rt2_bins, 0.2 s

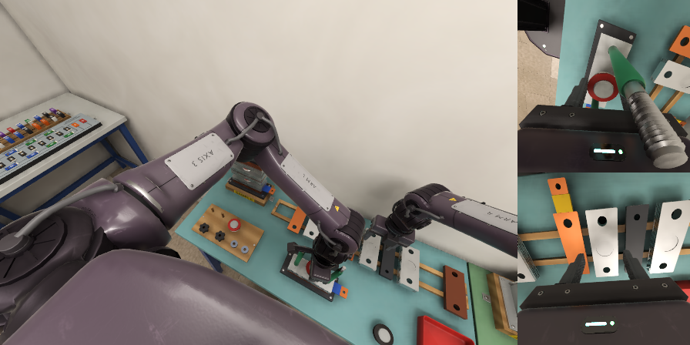R 547 -212 87, 0 0 -100, 0 -100 0, 65. L 349 -40 102, 0 0 -100, 97 22 0, 53. Base. Camera 125 35 779, 56 31 -77, 48 -88 0

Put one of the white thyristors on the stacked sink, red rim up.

0 128 128 128 128 128 128 105 127 128 128 128 128 128 155 128 128 128
